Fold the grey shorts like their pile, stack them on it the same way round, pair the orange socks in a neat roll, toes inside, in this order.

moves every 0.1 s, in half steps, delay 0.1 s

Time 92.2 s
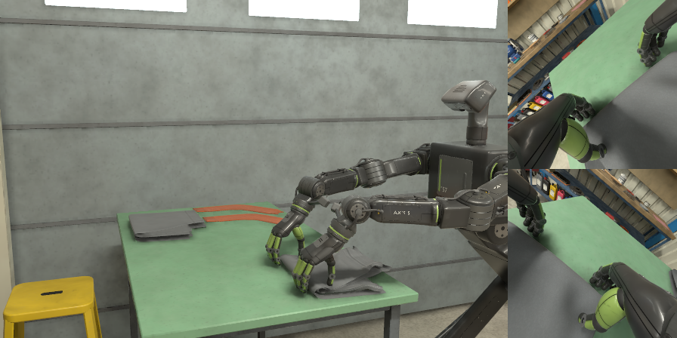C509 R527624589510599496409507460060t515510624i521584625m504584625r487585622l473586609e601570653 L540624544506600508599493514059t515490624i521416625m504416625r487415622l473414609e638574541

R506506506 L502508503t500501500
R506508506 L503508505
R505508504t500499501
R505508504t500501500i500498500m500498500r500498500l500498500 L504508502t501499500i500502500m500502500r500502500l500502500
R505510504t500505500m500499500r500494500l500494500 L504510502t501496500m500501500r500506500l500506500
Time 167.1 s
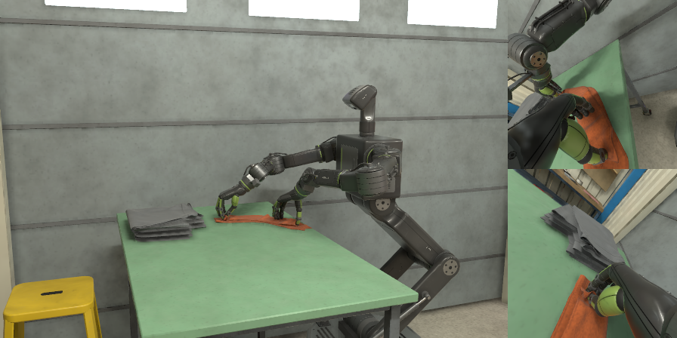C509 R472625717483599498402483487000t513547621i522556626m503557626r488549622l472551609e524583797 L535624705493599507571510431076t514500624i521409626m504409625r487409622l473410609e594569619

L507502493t501506499r500498500
L507502493r500498500l500496499
L507502493m500499500
L507502493i500498500m500498500r500498500l499496498
R499502503 L506502494t501502500
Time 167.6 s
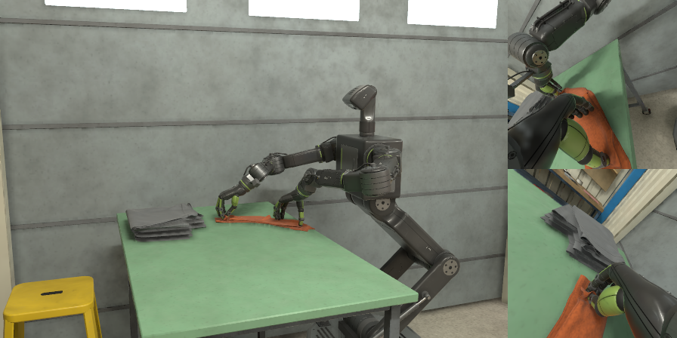C509 R472625717483599498402483487000t513547621i522556626m503557626r488549622l472551609e524583797 L537624703493600507571510431082t515504624i521407626m504407626r487406622l473405607e596569618

L506504494t502503500i500498500m500498500r500498500
L507502493t502502500l500499500
R501502502 L507504493t501503500i500498500m501498500r500498500l500498500
L507504493
L507504493m500499500
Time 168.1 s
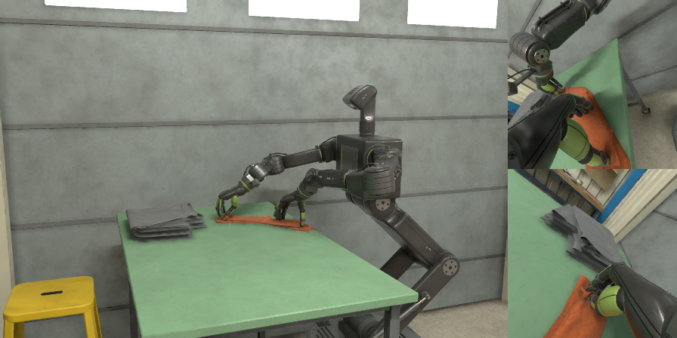C509 R472625717483599498402483487000t513547621i522556626m503557626r488549622l472551609e524583797 L538624701493599507571510431084t516503624i521403626m504404626r487403622l472403606e599569617

hold
L503502498
L503502498501500502500
hold
Lt500504499
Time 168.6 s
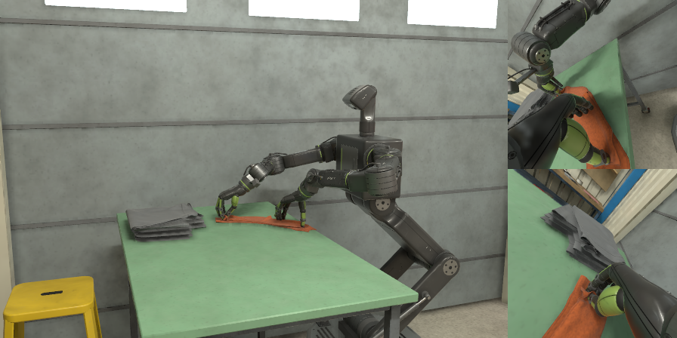C509 R472625717483599498402483487000t513547621i522556626m503557626r488549622l472551609e524583797 L538624700492599507571511431085t516503625i521403626m504403626r487403622l472404607e600569616

L503504501
hold
L503502501
L503500501
hold
Lt500504500
L503498501
hold
Lt500497500m500501500r500505500l500502501
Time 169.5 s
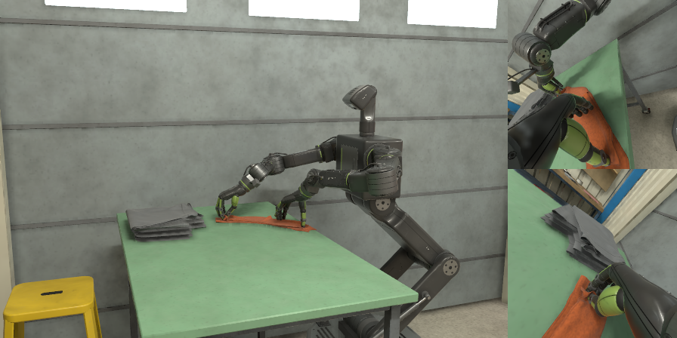C509 R472625717483599498402483487000t513547621i522556626m503557626r488549622l472551609e524583797 L538624700492599507571511431087t515506625i521403626m504403626r487403622l472404607e600569616

Lt500489502i500503501m500502500
L501500502t500498500i500500499m500499500r500499500l500498499
Lt501497501i500502500m500501500r500502500l500501500
Lt501505499i500497499m500500499r500498500l500498499
L501498502t501504499i500499500m500499500r500497500l500496498
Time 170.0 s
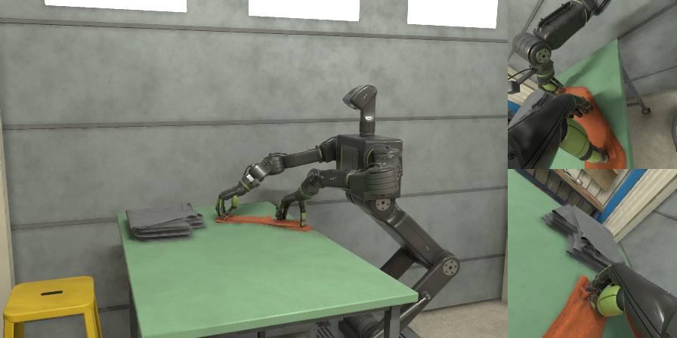C509 R472625717483599498402483487000t513548621i522556626m503557626r488549622l472551609e524583797 L538624700492599507571511431080t514500626i521405626m504404625r487406622l473407608e600569616

hold
Lt501503499
L502498499l499497499
L503498498
L503498498
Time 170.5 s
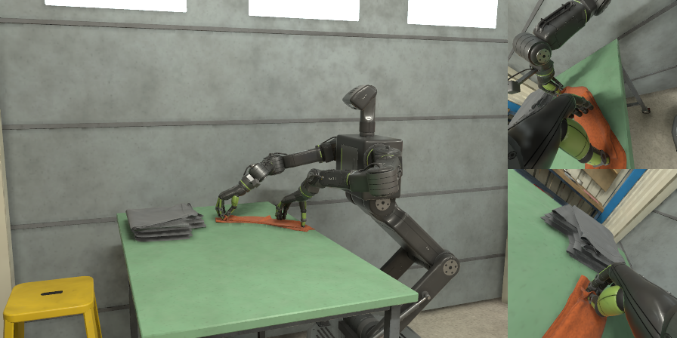C509 R472625717483599498402483487000t513548621i522556626m503557626r488549622l472551609e524583797 L539624700492599507571511431086t515504624i521403626m504403626r487403622l473404607e601569616

L503498498t500499500
L505500497
L505500497
L503500498
L503498498
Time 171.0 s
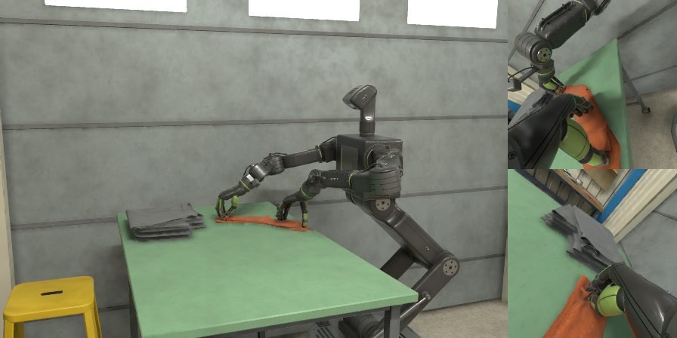C509 R472625717483599498402483487000t513547621i522556626m503557626r488549622l472551609e524583797 L539624698492599508571511431085t515503624i521403626m504403626r487403622l472402606e603569615

L503498498
L505500497
L505500497
Lt499501500
L503500501
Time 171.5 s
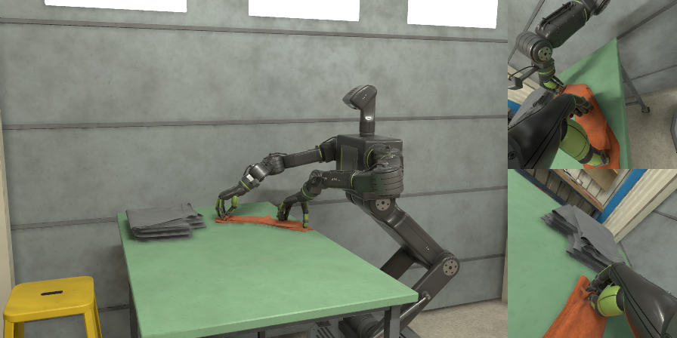C509 R472625717483599498402483487000t513547621i522556626m503557626r488549622l472551609e524583797 L540624697492599508571511431084t515502624i521403626m504403626r487403622l472402606e604569615

L503500501
hold
Lt500502500
L501498502t501502500
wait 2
R499500503499500503500t506525486
R497500502499500506500t505517492i498486494m501492496r499503500l500503500 L501498502
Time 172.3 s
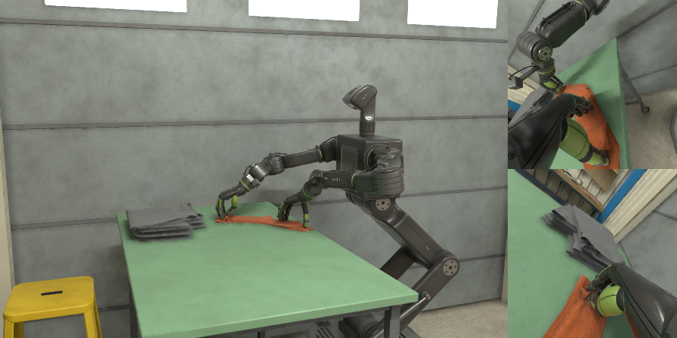C509 R472625716482598498402482487000t513547621i522556626m503557626r488549622l472551609e524583797 L541624697492599507571511431085t515503625i521403626m504403626r487403622l472402606e605569615

R495500503498500508500t503500500i499497498m501499498r500508500l500506500
R493498504498500508500t502487503i500504499m501503499r500507499l500510500
R494496501498500508500t503481503i500508499m501507499r500509500l500511500
R494494501499500510500t502483503i500506500m500505500r500508500l500507500
R497496502499500510500t501482502i500508501m500507501r500510501l500508500
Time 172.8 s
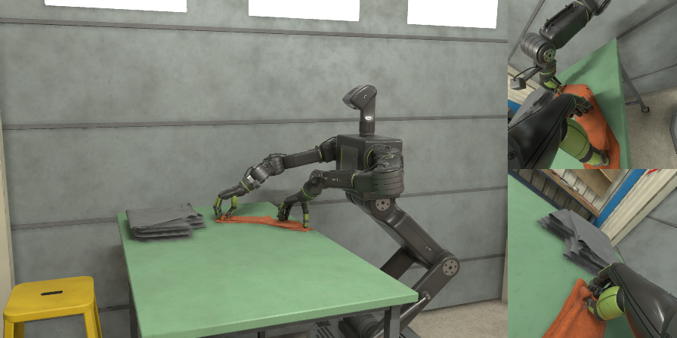C509 R470624716475597496404474487014t515534623i521563625m504563625r487560621l472564609e524584797 L540624697492599507571511431085t515504625i521403626m504403626r487403622l472402606e605569615

R497496502499500510500t501483501m500506500r500509500l500507500
R496496500499500510500t501482500i500505500m500506500r500508500l500508500
R496498500499500510500t500486500
R493500500498500508500t500490500r500502500l500502500 Lt501501499
R488500500i500501500 L501496502t501500499
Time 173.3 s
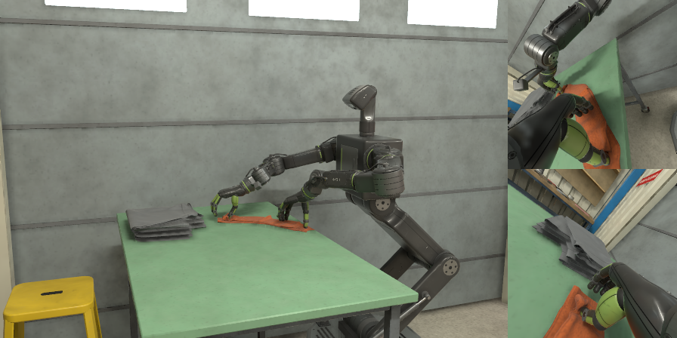C509 R468623716466594495407466487038t515517624i521570625m504570625r488571621l472573609e524585798 L541624697492599507571511431086t515504624i521403626m504403626r487403622l472402606e605569615

R487502501499500503500t500496501
R484502501t500500501
R481504500500500504500t500503501 L501496502t500500501
R482504502t500504501 L501494502t499499501m500501500
R488502503t500504501 L501494502
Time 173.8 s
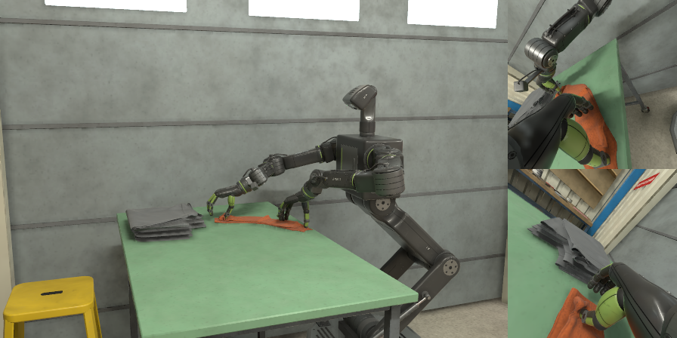C509 R463622715464593495408464487037t515519624i521570625m504570625r488571621l472573609e524585796 L541623697492599508571511431085t515504624i521403626m504403626r487403622l472402606e605569615

R490498504499500503500t500503500 L501494502t500496500i500503500m500503500r500503500l500502501
R491488505t500502500 L502492499499498498500t500493501m500501500r500505500l500504502
R494478506500500500500t500502500 L503488498t500497500i500503500m500504500
R497466507499500498500e495478503 L502486496499498498500i499500500m500501500r500505500l500504502
R498460508501500497500e494470506 L504486495t500490501i500505501m500503500
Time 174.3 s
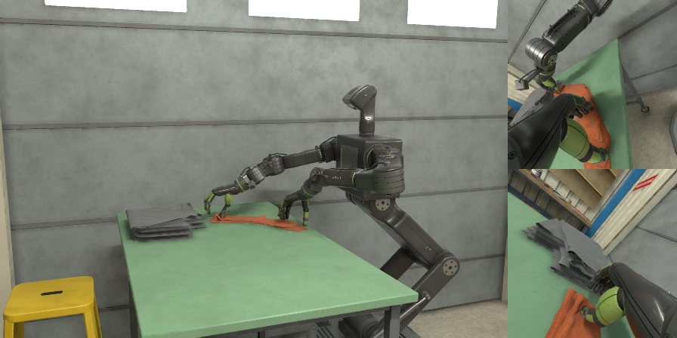C509 R461619716465593495407464487033t516522625i521570625m504570625r488571621l472573609e523582797 L541621696493600507572510431077t515498625i521407626m504407626r487408622l472407608e606567614

R498456508501500497500e495474503 L503488493500496500500t500498500i500504500m500504500r500504500l500503501
R498458508m500501500l500501500 L505490492t500499499i500502499m500505499r500504500l500504501
R495460510501498497500 L505494492497496499500t500502499i500501499m500505500
R492464514500496496500i500501500r500501500 L503496493t500498499i500504500m500505500r500504500l500504500
R491466520500496496500 L503498493499498498500t500496500i500506500m500505500
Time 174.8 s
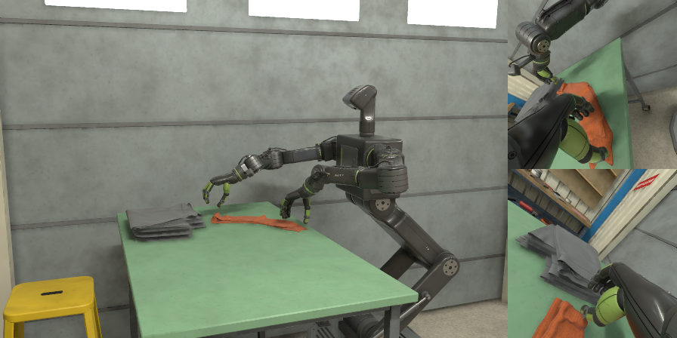C509 R460608718467594495407467486033t516523625i521570625m504571625r488571621l472573609e522576799 L542619693493600506574509434067t515494624i521412625m504413625r487414622l472413609e608567614

R490466525500498496500t499499500 L505498492t500495500i500505500m500505500r500505500l500504500
R486466527500496496500 L506498491500496500500t500495500i500505500m500504500
R484466531500496496500i500501500m500501500r500501500l500501500 L506498491t500495500i500505500m500505500r500505500l500504500
R484468535501496494500 L506498491499498498500t500496500i500505500
R483470537 L505498492499498498500t500496500i500502500m500501500r500504500l500504500
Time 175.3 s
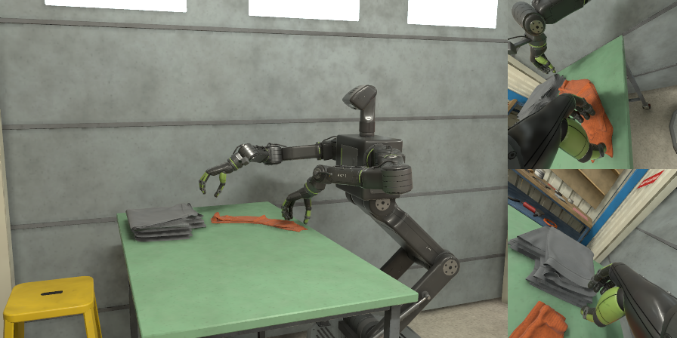C509 R456600726472596495406472483035t515522625i521572625m504572625r487572622l472574609e522572804 L543620691494600506576508435051t515487624i521421625m504421625r487421622l472419609e611567613

R481472538501496497500 L504498491497496499500t501484498i500508499m500504499
R480476536500496496500t500499500i500501500m500501500r500501500l500501500e502480522 L505498492t500496500i500505500m500505500r500503500l500503500
R476478538500496496500 L504498495500498500500t500499500i500501500m500501500
R476478538501496494500t500499500m500501500r500501500l500501500 L504500495500498500500t500495500i500504500m500503500r500503500l500503500
R473482540501496494500 L504502495500498500500t500499500i500501500m500501500
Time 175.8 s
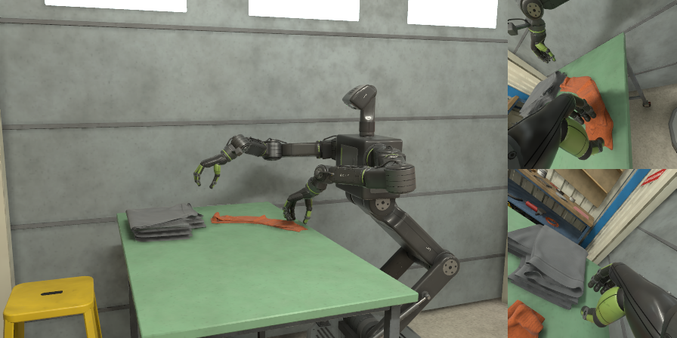C509 R449594735476597495405476479037t515521625i521573625m504573625r487573622l472575609e522568809 L543620688494600505577507437038t515479624i521426625m504425625r487425622l472423609e614566613

R469482540501494494500t500499500i500501500m500501500r500501500l500501500 L504502495500498500500t500493499i500505500m500502500r500503500l500503500
R466484540501494494500 L502504496500496500500t499500500i500501500
R462486542501496494500t500498500i500501500m500501500r500501500l500501500 L502504496t500494499i500503500m500502500r500502500l501502500
R461488543500496496500 L502506496500498500500t500501500i500501500m500500501
R462490542500496496500 L502506496t500495499i500504499m500502500r500501500l500501500
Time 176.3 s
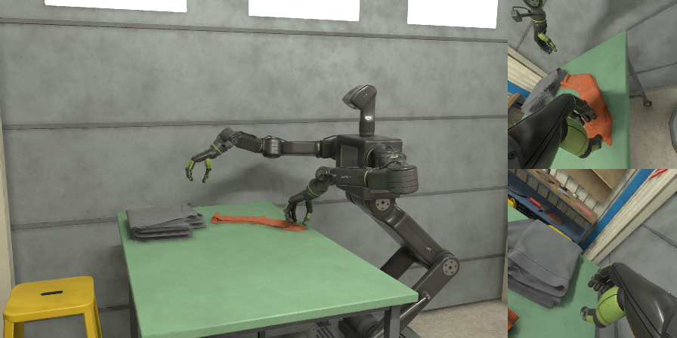C509 R439591746482598495405481474039t515520625i521574626m504574625r487575622l472576609e522565810 L544621687494600505579507439029t515473623i521431625m504427625r487428622l473427609e616567613

R477494528 Lt500504501i500499500m500503500
hold
R501498502 Lm500501500
hold
hold
L498498504t500501500i500499500m500499500l500499500
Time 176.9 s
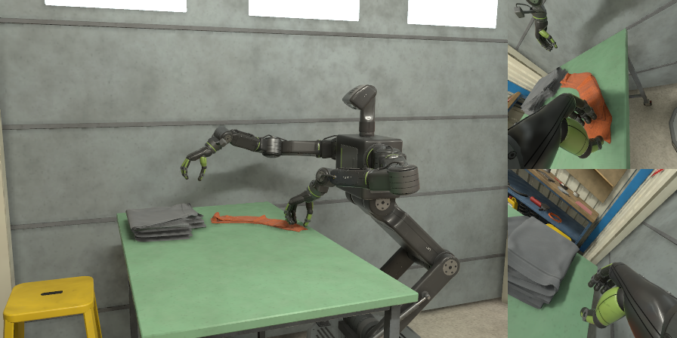C509 R436590749483598495405482473040t515519625i521574626m504574625r487575622l472576609e522564809 L544622686494600505579507439032t515476624i521430625m504430625r487429622l472427609e616567612

L493500504497504499500t500502500i500498500m500498500r500499500l500498500
L490500506497508499500
L490500506499508498500r500498500
L491502505499506498500r500499500
L493504504497506499500
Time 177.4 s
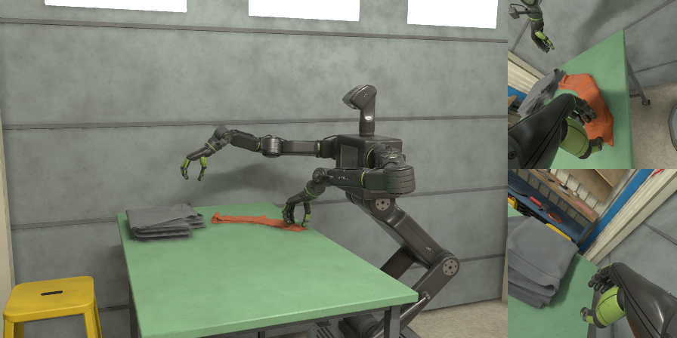C509 R436590749483598495405482473040t515519625i521574626m504574625r487575622l472576609e522564809 L542622687496600504576506435035t515478624i521428625m504428625r487427622l472425609e612567613

L495506503
L498506504499502498500
L499504503
hold
hold
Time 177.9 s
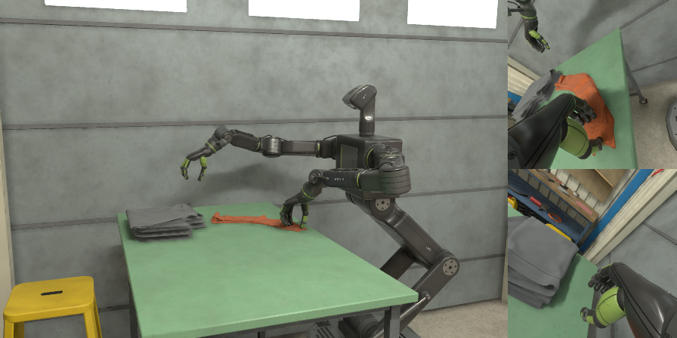C509 R436590749483598495405482473040t515519625i521574626m504574625r487575622l472576609e522564809 L540624688497600503574504433035t515478624i521428625m504428625r487427622l472425609e610568614

hold
L503500501
L503502501
L501504502
L501506502
L501508502
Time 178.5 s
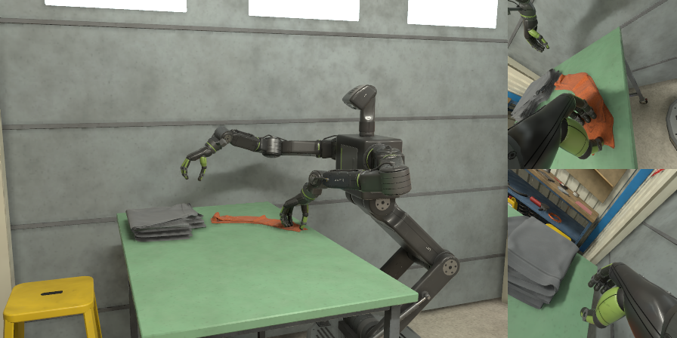C509 R436590749483598495405482473040t515519625i521574626m504574625r487575622l472576609e522564809 L540625688497600503574504433035t515478624i521428625m504428625r487427622l472425609e610568614

L501508502
hold
L503506501
Lt500497500r500505500l500505500
Lt501492499i500503500m500501500
